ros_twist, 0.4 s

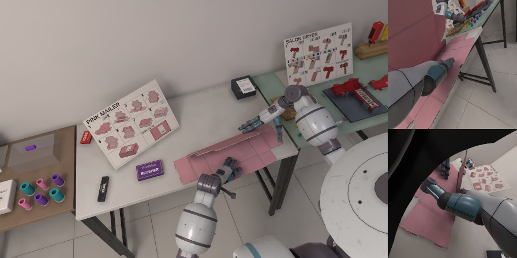R 771 -215 909, 25 1 -97, 3 100 2, 111, tips 148 55 59, 36 183 112, 6 190 126. L 567 90 841, 6 -5 -100, -77 63 -8, 34, tips 73 -128 92, 38 -177 120, 7 -188 127. Base. Camera -27 309 2029, 63 -12 -77, -31 -94 -11

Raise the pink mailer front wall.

right_twist: {linear: {x: -0.026, y: -0.004, z: -0.012}, angular: {x: -0.04, y: -0.08, z: -0.01}}
right_gripper: {position: 0.113}
right_thumb: {thumb_x: 0.004, thumb_y: -0.004, thumb_z: -0.009}
right_index: {index_x: 0.024, index_y: 0.003, index_z: -0.005}
right_middle: {middle_x: 0.000, middle_y: 0.000, middle_z: 0.000}
left_twist: {linear: {x: 0.000, y: 0.000, z: 0.000}, angular: {x: 0.00, y: 0.00, z: 0.00}}
left_gripper: {position: 0.019}
left_thumb: {thumb_x: 0.000, thumb_y: 0.000, thumb_z: 0.000}
left_index: {index_x: 0.000, index_y: 0.000, index_z: 0.000}
left_middle: {middle_x: 0.000, middle_y: 0.000, middle_z: 0.000}
cmd_vel: {linear: {x: 0.000, y: 0.000}, angular: {z: 0.000}}
